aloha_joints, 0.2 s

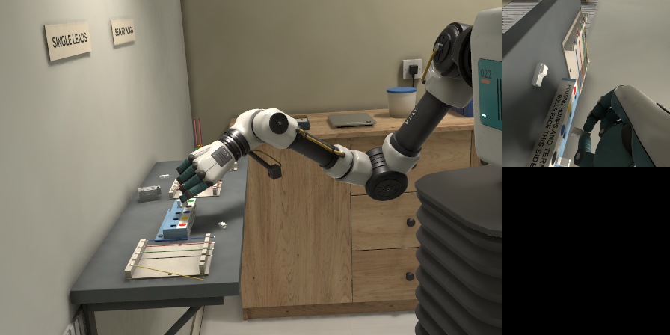R joints 19 29 113 50 -61 -74, 592 -288 905, 77 -17 -61, 30 95 11, 0, tips 18 36 106, 19 55 108, 6 45 64, -10 43 56, -22 42 51. Torso joints 276. Base. Camera 599 781 1267, -14 -95 -28, -98 16 -7
[0.337, 0.513, 1.978, 0.880, -1.057, -1.298, 0.00, 0.018, 0.036, 0.106, 0.019, 0.055, 0.108, 0.006, 0.045, 0.064, -0.010, 0.043, 0.056, -0.022, 0.042, 0.051, 0.276, 0.000, 0.000, 0.000]

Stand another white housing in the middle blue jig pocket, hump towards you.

[0.338, 0.518, 1.932, 0.954, -0.993, -1.522, 0.00, 0.019, 0.041, 0.104, 0.019, 0.051, 0.106, 0.006, 0.045, 0.063, -0.010, 0.043, 0.057, -0.022, 0.042, 0.051, 0.276, 0.000, 0.000, 0.000]
